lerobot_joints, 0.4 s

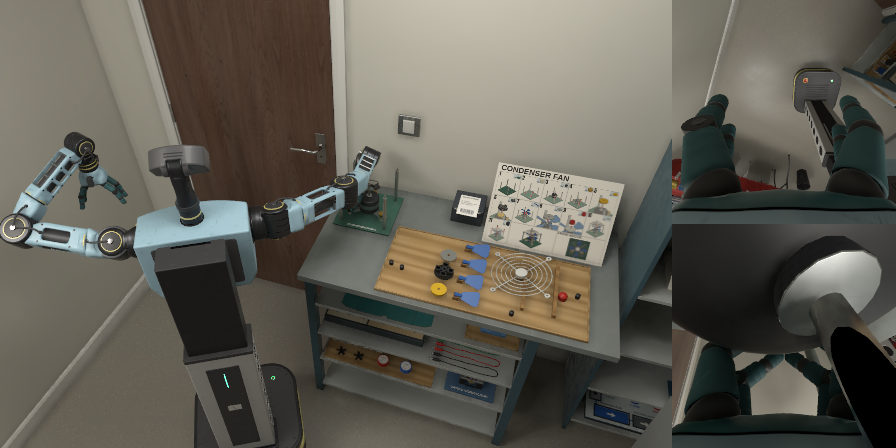R joints 72 65 -83 42 -68 98 -22, 429 -522 51, -17 45 -88, -98 1 19, 26, tips 18 -21 130, 19 21 131, -19 8 127, -19 -8 127. L joints 128 80 -94 121 -65 115 -44, 339 321 314, 0 0 -100, 0 -100 0, 112, tips 19 66 131, 19 -66 131, -19 -66 131, -19 66 131. Torso joints 733. Base. Camera -1145 -244 1457, 72 -10 -69, -18 -98 -4
{"right_j1.pos": 71.6, "right_j2.pos": 65.2, "right_j3.pos": -83.2, "right_j4.pos": 41.9, "right_j5.pos": -67.6, "right_j6.pos": 97.9, "right_j7.pos": -21.8, "right_grip.pos": 23, "right_thumb_x.pos": 18.1, "right_thumb_y.pos": -21.0, "right_thumb_z.pos": 130.1, "right_index_x.pos": 18.6, "right_index_y.pos": 21.1, "right_index_z.pos": 130.9, "right_middle_x.pos": -18.6, "right_middle_y.pos": 8.4, "right_middle_z.pos": 126.8, "right_ring_x.pos": -18.6, "right_ring_y.pos": -8.1, "right_ring_z.pos": 127.0, "left_j1.pos": 128.5, "left_j2.pos": 79.8, "left_j3.pos": -94.2, "left_j4.pos": 121.1, "left_j5.pos": -65.3, "left_j6.pos": 114.7, "left_j7.pos": -43.6, "left_grip.pos": 100, "left_thumb_x.pos": 18.6, "left_thumb_y.pos": 66.1, "left_thumb_z.pos": 131.1, "left_index_x.pos": 18.6, "left_index_y.pos": -66.1, "left_index_z.pos": 131.0, "left_middle_x.pos": -18.6, "left_middle_y.pos": -66.1, "left_middle_z.pos": 131.0, "left_ring_x.pos": -18.6, "left_ring_y.pos": 66.1, "left_ring_z.pos": 131.0, "t1.pos": 732.8, "forward.pos": 0.0, "left.pos": 0.0, "turn_left.pos": 0.0}

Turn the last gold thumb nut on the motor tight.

{"right_j1.pos": 71.9, "right_j2.pos": 68.2, "right_j3.pos": -83.4, "right_j4.pos": 49.4, "right_j5.pos": -71.1, "right_j6.pos": 96.0, "right_j7.pos": -32.6, "right_grip.pos": 23, "right_thumb_x.pos": 18.2, "right_thumb_y.pos": -20.9, "right_thumb_z.pos": 130.0, "right_index_x.pos": 18.6, "right_index_y.pos": 21.2, "right_index_z.pos": 130.8, "right_middle_x.pos": -18.6, "right_middle_y.pos": 8.9, "right_middle_z.pos": 126.7, "right_ring_x.pos": -18.6, "right_ring_y.pos": -8.6, "right_ring_z.pos": 126.9, "left_j1.pos": 128.5, "left_j2.pos": 79.8, "left_j3.pos": -94.2, "left_j4.pos": 121.1, "left_j5.pos": -65.3, "left_j6.pos": 114.7, "left_j7.pos": -43.5, "left_grip.pos": 100, "left_thumb_x.pos": 18.6, "left_thumb_y.pos": 66.1, "left_thumb_z.pos": 131.0, "left_index_x.pos": 18.6, "left_index_y.pos": -66.1, "left_index_z.pos": 131.0, "left_middle_x.pos": -18.6, "left_middle_y.pos": -66.1, "left_middle_z.pos": 131.0, "left_ring_x.pos": -18.6, "left_ring_y.pos": 66.1, "left_ring_z.pos": 131.0, "t1.pos": 732.8, "forward.pos": 0.1, "left.pos": 0.0, "turn_left.pos": 0.0}
